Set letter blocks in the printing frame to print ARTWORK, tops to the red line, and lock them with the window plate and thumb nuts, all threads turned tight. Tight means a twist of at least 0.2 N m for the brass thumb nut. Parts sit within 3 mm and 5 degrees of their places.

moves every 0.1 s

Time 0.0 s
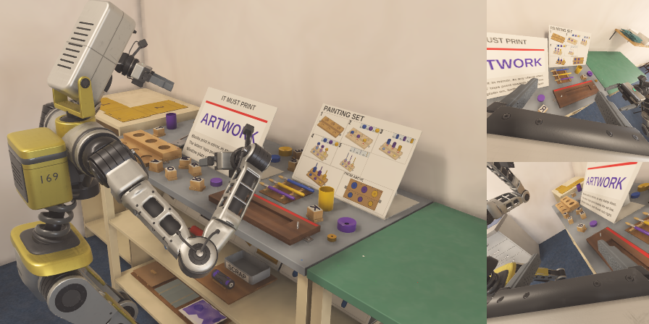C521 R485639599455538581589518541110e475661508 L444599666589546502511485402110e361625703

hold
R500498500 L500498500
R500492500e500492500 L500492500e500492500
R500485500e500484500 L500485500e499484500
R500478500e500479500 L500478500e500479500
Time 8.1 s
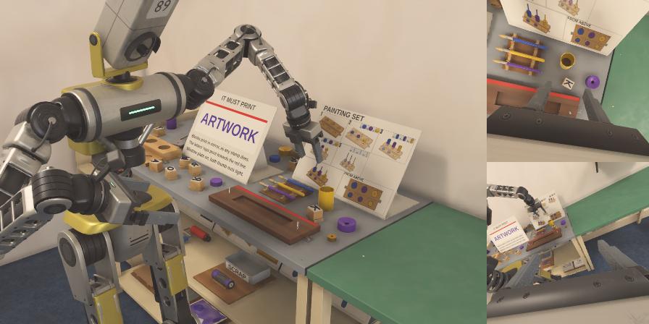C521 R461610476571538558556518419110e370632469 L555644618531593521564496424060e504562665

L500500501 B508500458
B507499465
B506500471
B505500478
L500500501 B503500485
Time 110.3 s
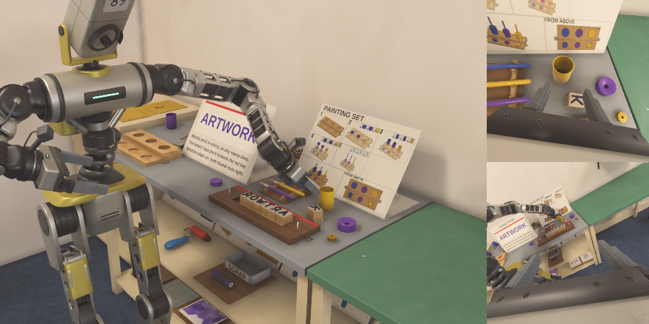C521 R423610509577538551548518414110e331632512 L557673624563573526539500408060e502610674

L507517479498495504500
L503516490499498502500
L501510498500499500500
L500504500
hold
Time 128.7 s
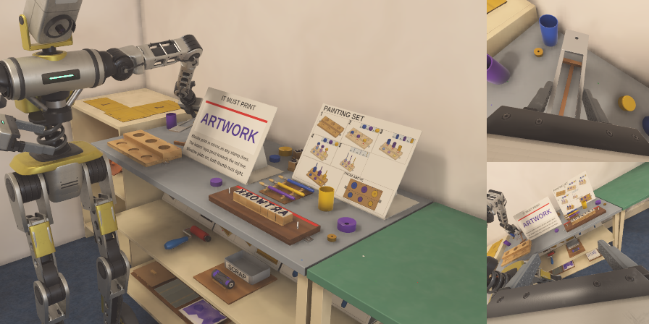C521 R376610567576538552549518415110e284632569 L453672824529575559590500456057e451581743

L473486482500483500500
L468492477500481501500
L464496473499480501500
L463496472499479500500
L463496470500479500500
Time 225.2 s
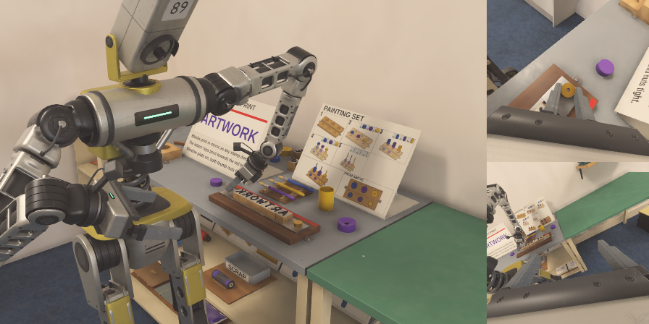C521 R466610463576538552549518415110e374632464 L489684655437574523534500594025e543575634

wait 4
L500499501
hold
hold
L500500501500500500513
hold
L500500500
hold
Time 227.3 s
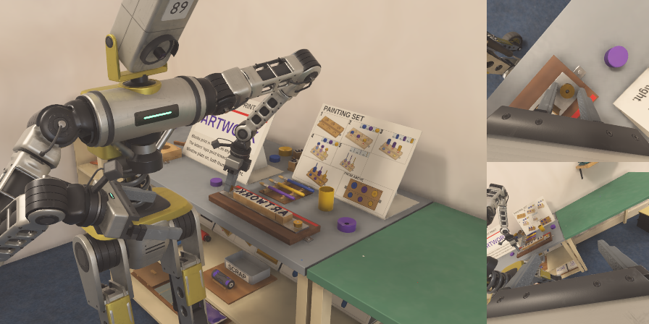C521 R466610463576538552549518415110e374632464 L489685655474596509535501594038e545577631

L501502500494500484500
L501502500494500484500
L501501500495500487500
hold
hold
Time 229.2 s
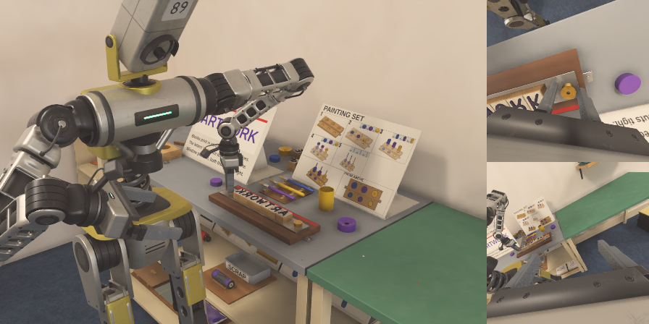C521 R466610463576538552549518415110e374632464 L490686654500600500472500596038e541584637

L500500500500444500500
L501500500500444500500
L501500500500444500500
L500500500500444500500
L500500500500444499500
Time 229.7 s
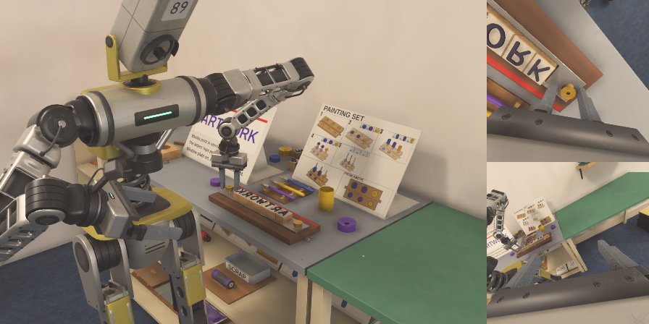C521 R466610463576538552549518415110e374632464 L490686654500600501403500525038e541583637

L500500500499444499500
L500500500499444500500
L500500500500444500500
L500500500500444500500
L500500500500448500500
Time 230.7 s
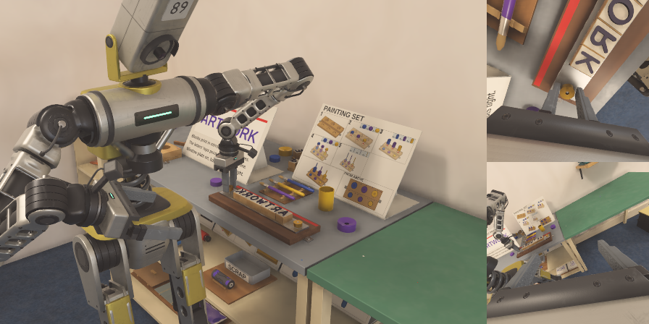C521 R466610463576538552549518415110e374632464 L490686654500600500444500417026e541583637

hold
hold
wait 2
L499500499500523500500
L499500499500545500500
L500500499500553500500
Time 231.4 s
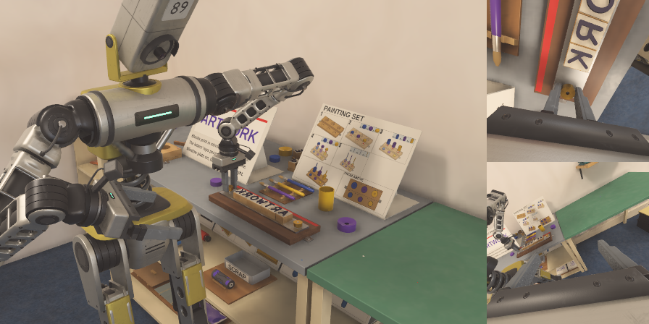C521 R466610463576538552549518415110e374632464 L490686654500600500421500439026e541583637

L500500500500554500500
L500500500500555500500
L500500500500554500500
L500500500500554500500
L500500500500554500500
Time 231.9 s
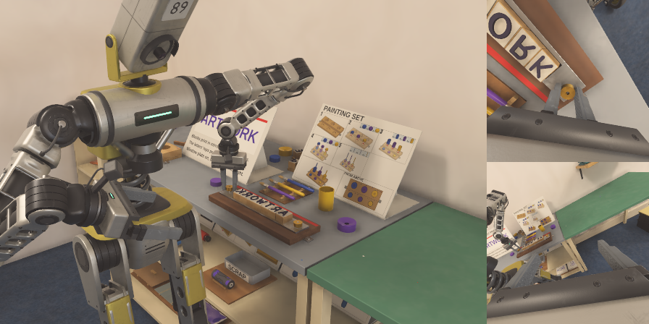C521 R466610463576538552549518415110e374632464 L490686654500600500406500533026e541584637

L501500500500554500500
L501500500500554500500
L501500500500554500500
L501500499500554500500
L501500499500555499500
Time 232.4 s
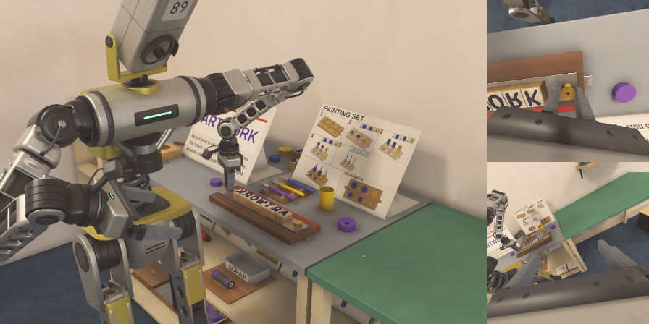C521 R466610463576538552549518415110e374632464 L489686654500600500466500594026e541584637

L501500499500555499500
L501500499500554500500
L501500499500554500500
L501500499500554499500
L501500498500554499500
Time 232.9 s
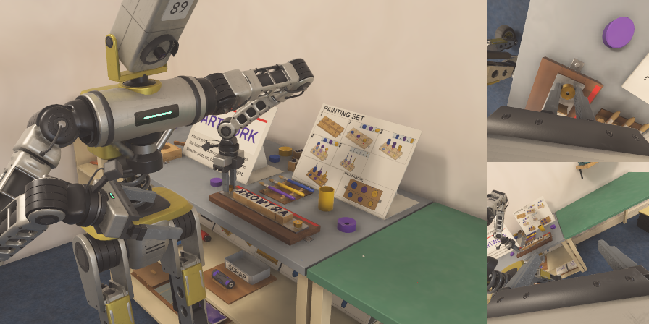C521 R466610463576538552549518415110e374632464 L489686655500600500569500573026e541584637

L501500498500554500500
L501500498500554500500
L501500498500554499500
L501500498500554499500
L500500498500554500500
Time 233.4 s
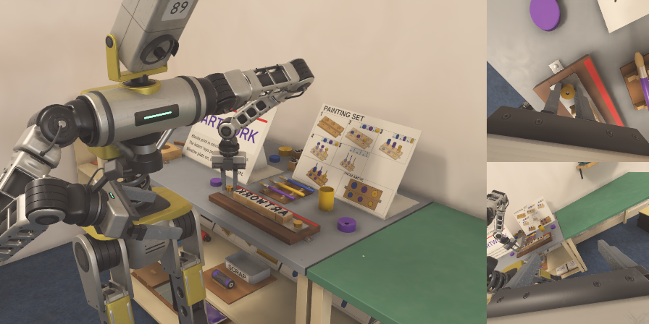C521 R466610463576538552549518415110e374632464 L490686655500600500598500482026e541584637

L500500498500554500500
L500500498500554500500
L500500498500554500500
L500500498500554500500
L499500498500551500500
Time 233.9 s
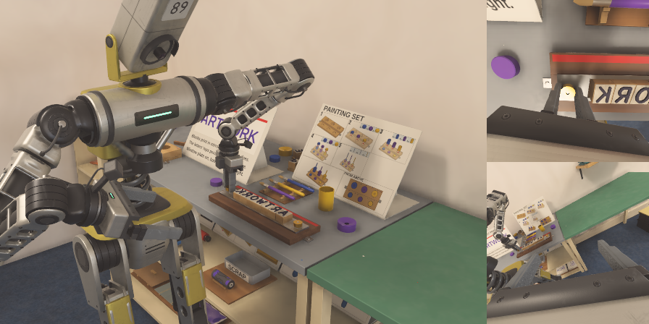C521 R466610463576538552549518415110e374632464 L490686655500600500538500408026e542584637

L499500498500532500500
L499500499500512500500
hold
hold
L499500499500499500512
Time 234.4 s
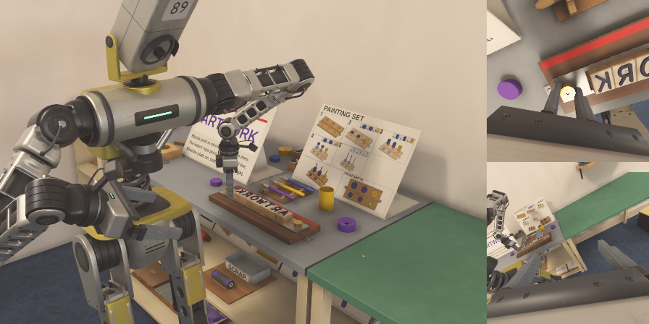C521 R466610463576538552549518415110e374632464 L490686655500600500509500400026e542584637

hold
hold
hold
L500500500500496500500
L500500500500478500500
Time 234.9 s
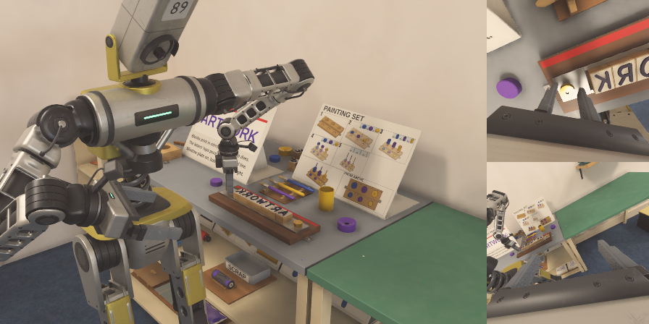C521 R466610463576538552549518415110e374632464 L490686654500600500512500401038e542584637

L500500500500458500500
L500500500500448500500
L500500500500446500500
L500500500500446500500
L500500500500446500500
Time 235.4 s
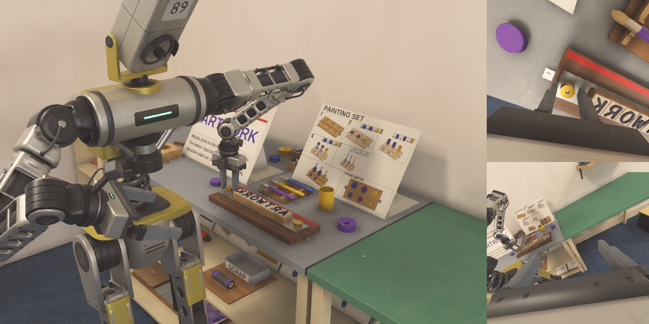C521 R466610463576538552549518415110e374632464 L490686654500600500585500447038e541584637

L500500500500446500500
L500500500499446500500
L501500500499445500500
L500500500500445500500
L500500501500446500500
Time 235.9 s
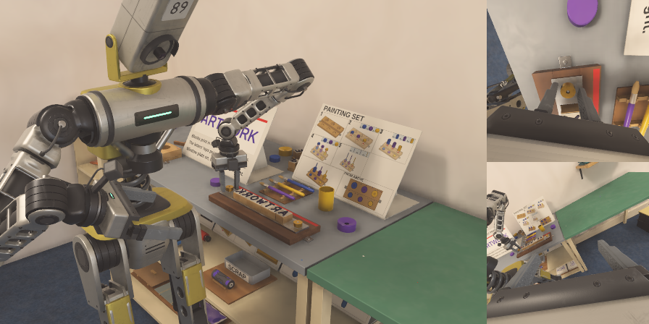C521 R466610463576538552549518415110e374632464 L490686654500600500594500534038e541584637

L500500500500446500500
L500500500500446500500
L500500500500446500500
L500500500500446500500
L500500500500446500500
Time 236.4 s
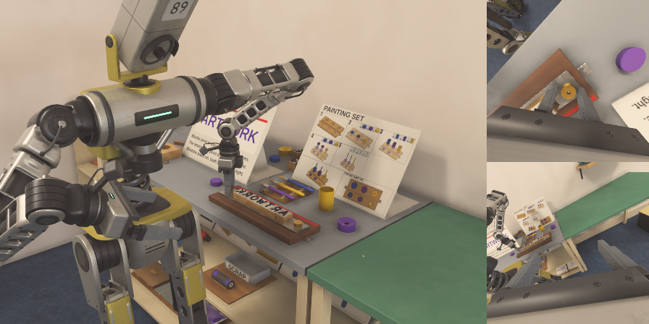C521 R466610463576538552549518415110e374632464 L490686654500600500512500599038e541584637

L500500500500446500500
L500500500499446500500
L500500500499446500500
L500500500500446500500
L500500500500445500500
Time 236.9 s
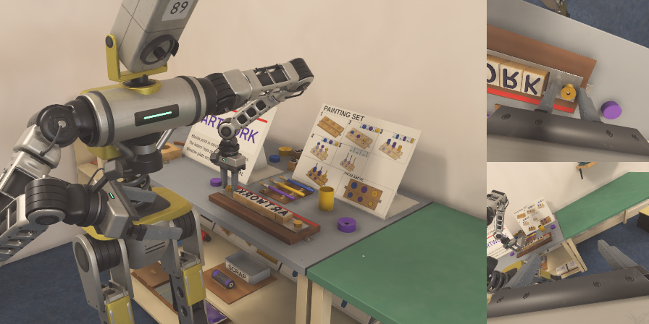C521 R466610463576538552549518415110e374632464 L490686654500600500423500564038e541584637

L500500500500445500500
L500500500500446500500
L500500500500446500500
L500500500500446500500
L500500500500446500500
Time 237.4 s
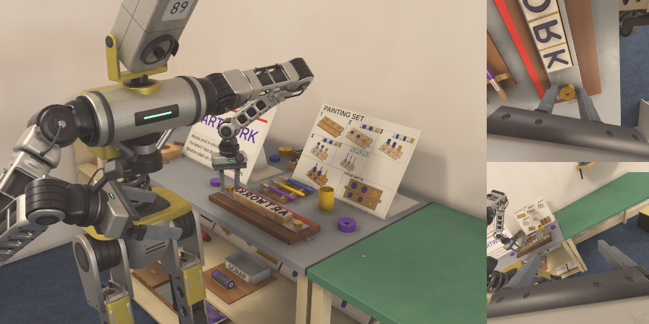C521 R466610463576538552549518415110e374632464 L490686654500600500405500470038e541583637

L500500500500446500500
L500500500500449500500
L500500500500468500500
L500500500500488500500
hold
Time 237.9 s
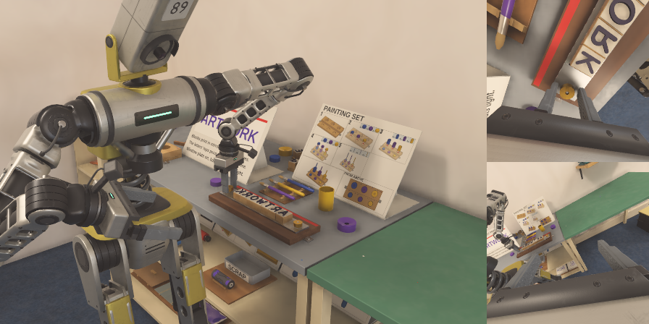C521 R466610463576538552549518415110e374632464 L490686654500600500446500416038e541583637

L500500500500500500462
hold
hold
hold
hold
hold
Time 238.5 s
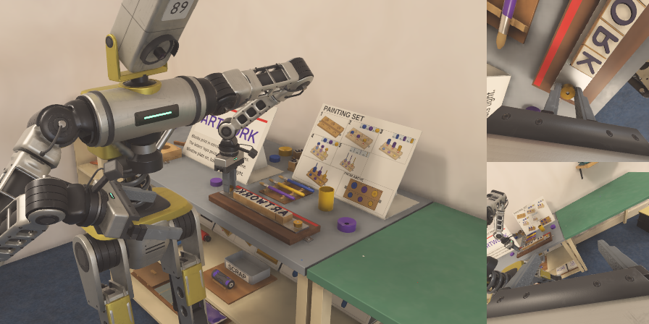C521 R466610463576538552549518415110e374632464 L490686654500600500446500416026e541583637

L500500499500523500500
L500500499500545500500
L500500499500554500500
L500500499500554500500
L500500499500554500500
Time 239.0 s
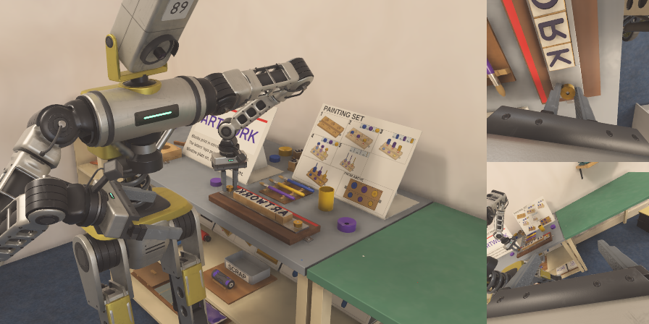C521 R466610463576538552549518415110e374632464 L490686654500600500404500472026e541583637

L500500499500554500500
L500500499500554500500
L500500499500555500500
L500500499500555500500
L501500499500554500500
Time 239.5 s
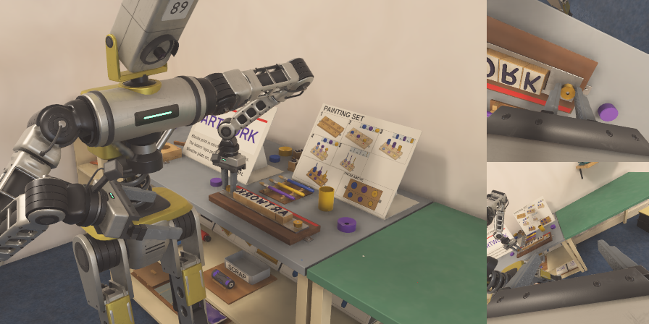C521 R466610463576538552549518415110e374632464 L490686654500600500432500573026e541584637

L501500499500554500500
L501500499500554500500
L501500499500554500500
L501500499500555500500
L501500499500555500500
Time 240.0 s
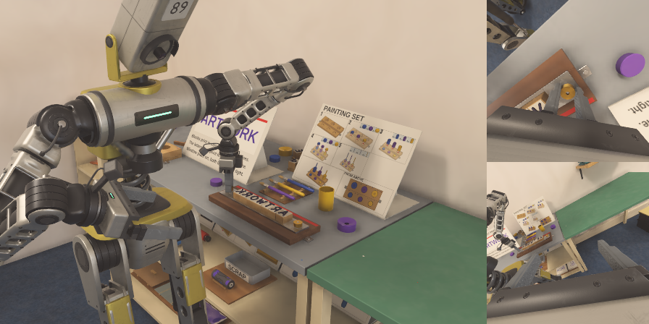C521 R466610463576538552549518415110e374632464 L489686655500600500525500597026e541584637

L501500499500554500500
L501500499500554500500
L501500498500555500500
L501500498500555500500
L501500498500554500500
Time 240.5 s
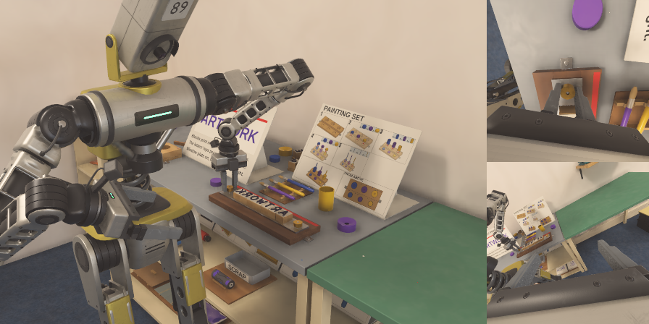C521 R466610463576538552549518415110e374632464 L490686655500600500595500531026e541584637

L501500498500554500500
L500500498500554500500
L500500498499554500500
L500500498499554500500
L500500498500555500500
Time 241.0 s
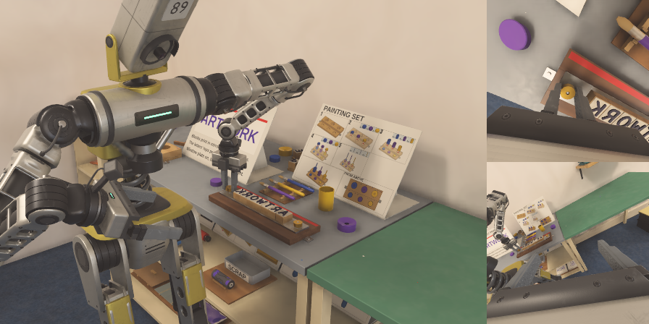C521 R466610463576538552549518415110e374632464 L490686655500600500578500437026e541584637

L500500498500555500500
L500500498500554500500
L500500498500550500500
L500500499500532500500
L500500499500512500500
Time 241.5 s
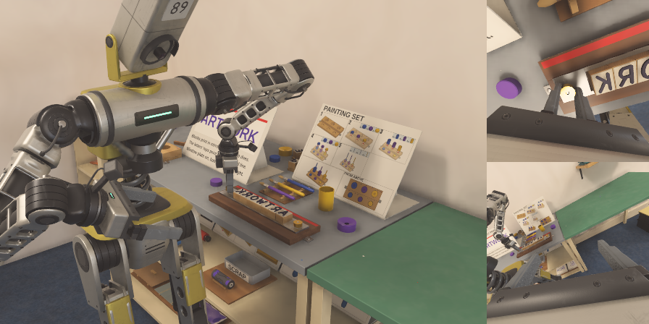C521 R466610463576538552549518415110e374632464 L490686655501600500510500401026e541584637

hold
hold
L500500499500500500512
hold
hold
L500500500
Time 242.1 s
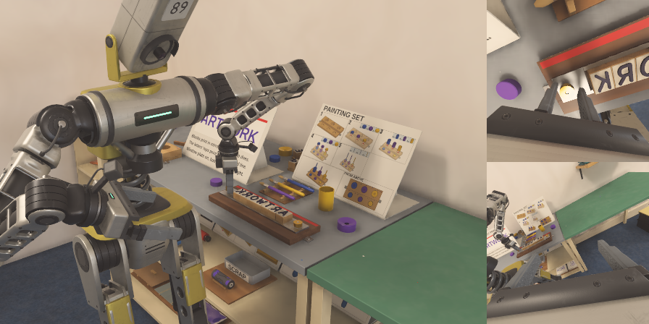C521 R466610463576538552549518415110e374632464 L490686654501600500510500400038e541584637

L500500500500496500500
L500500500500477500500
L500500500500457500500
L500500500500448500500
L500500500500446500500
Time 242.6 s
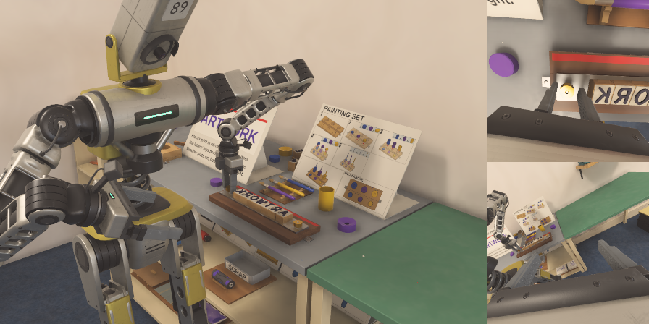C521 R466610463576538552549518415110e374632464 L490686654501600500558500418038e541584637

L500500501500446500500
L500500501499446500500
L500500500499446500500
L500500499500446500500
L500500500500446500500
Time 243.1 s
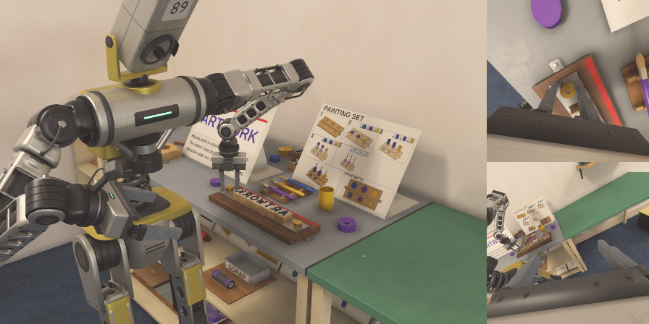C521 R466610463576538552549518415110e374632464 L490686654500600500600500504038e541584637

L500500500500446500500
L499500500500446500500
L499500500500445500500
L500500500499445500500
L501500500499446500500
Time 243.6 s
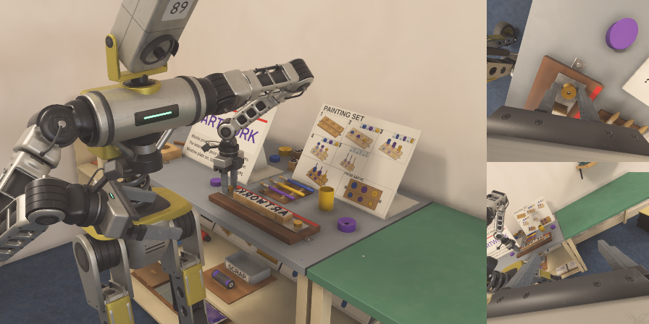C521 R466610463576538552549518415110e374632464 L490686654500600500558499581038e541584637

L500500500500446500500
L500500500500446500500
L500500500500446500500
L500500500500446500500
L500500500500446500500
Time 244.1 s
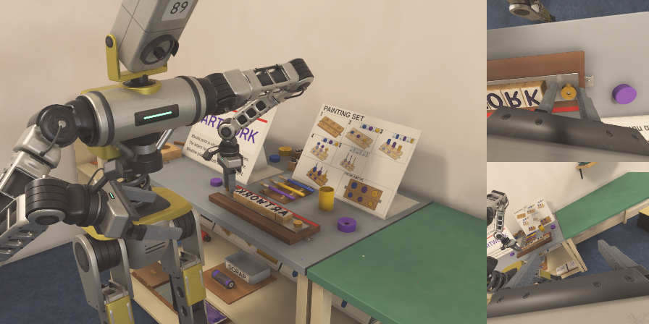C521 R466610463576538552549518415110e374632464 L490686654500600500463500593038e541584637

L500500500500446500500
L500500500500446500500
L500500500500446500500
L500500500500446499500
L500500500500446499500
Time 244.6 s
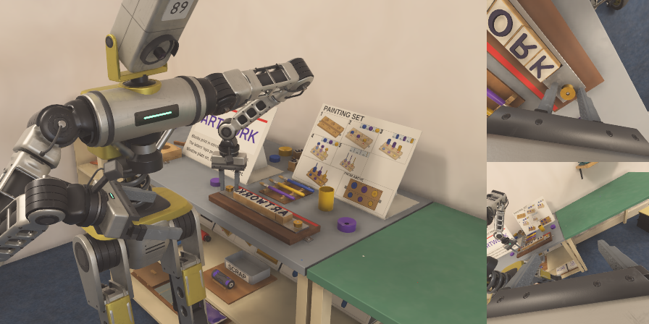C521 R466610463576538552549518415110e374632464 L490686654500600501400500510038e541584637

L500500500499445500500
L500500500499445500500
L500500501500446500500
L500500500500450500500
L500500500500468500500
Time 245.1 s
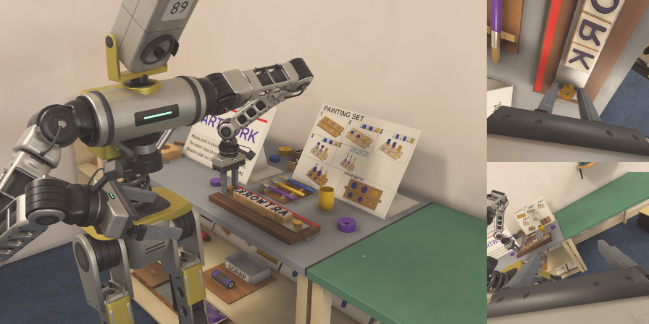C521 R466610463576538552549518415110e374632464 L490686654500600500437500423038e541584638

L500500500500488500500
L500500500
L500500500500500500462
hold
hold
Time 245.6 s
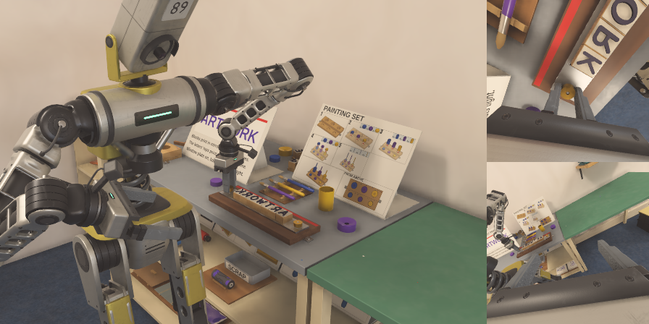C521 R466610463576538552549518415110e374632464 L490686655500600500446500416025e541584638

L500500499
hold
hold
L500500499500522500500
L500500499500545500500
L500500499500554500500
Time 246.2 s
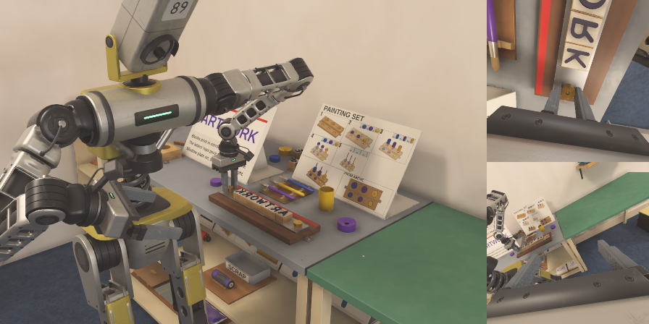C521 R466610463576538552549518415110e374632464 L490686654500600500416500445025e541584637

L500500499500554500500
L500500499500555500500
L500500499500555500500
L500500499500555500500
L500500499500554500500
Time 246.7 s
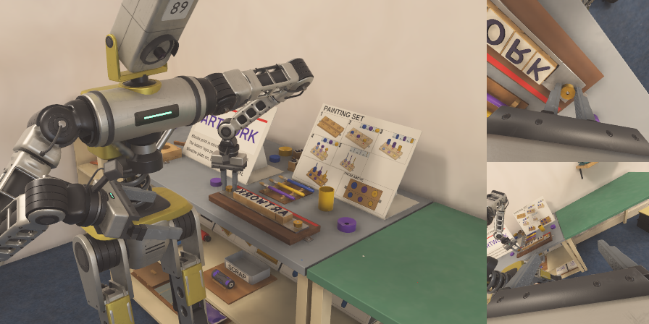C521 R466610463576538552549518415110e374632464 L490686654500600500409500541025e541584637

L500500499500554500500
L500500499500555500500
L501500499500555500500
L501500499500555500500
L501500499500555500500
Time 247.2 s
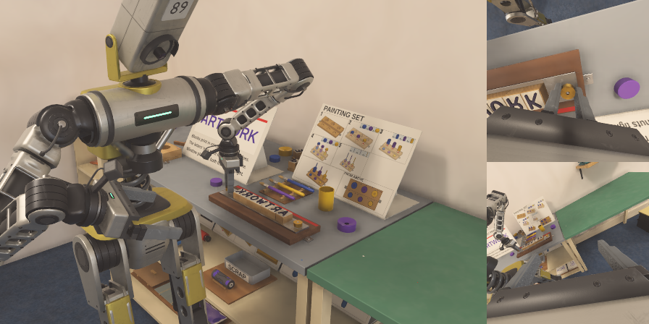C521 R466610463576538552549518415110e374632464 L490686655500600500475500597025e541584637

L501500499500554500500
L501500499500554500500
L501500499500555500500
L501500499500555500500
L501500499500555500500
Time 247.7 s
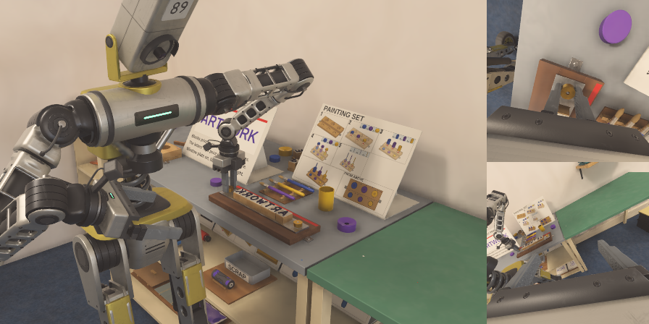C521 R466610463576538552549518415110e374632464 L490687655500600500568500573025e541584637

L501500498500555500500
L501500498500554499500
L501500498500554499500
L500500498500555500500
L500500498500555500500
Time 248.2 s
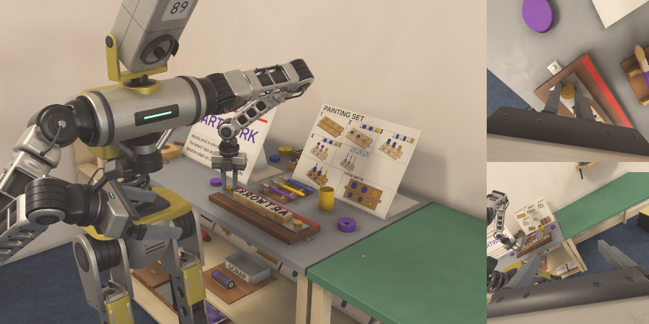C521 R466610463576538552549518415110e374632464 L490687655500600500596500473025e541584637

L500500498500555500500
L500500498500554500500
L500500498500554500500
L500500498500555500500
L500500499500551500500
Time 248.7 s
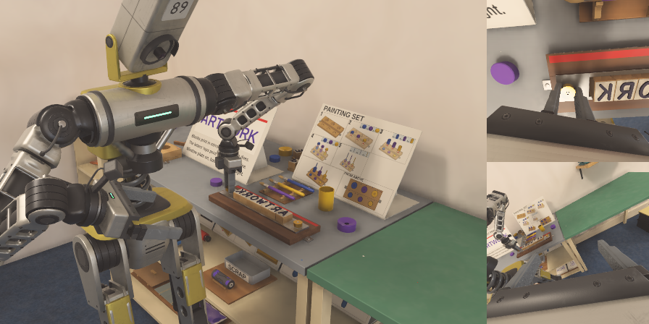C521 R466610463576538552549518415110e374632464 L490687655500600500529500404025e541584637

L500500499500532500500
L500500499500512500500
hold
hold
L500500499500500500513
